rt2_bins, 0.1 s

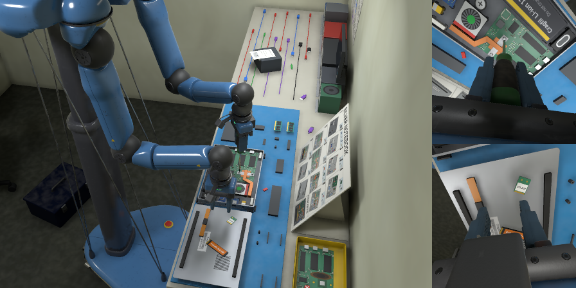R 436 -249 109, 0 0 -100, 100 -1 0, 44. L 461 -3 172, 0 0 -100, -49 87 0, 30. Base. Camera 624 -1194 1259, -15 73 -67, 98 20 -1

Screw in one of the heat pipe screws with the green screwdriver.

0 128 128 128 128 128 128 134 127 128 128 128 128 173 201 128 128 128
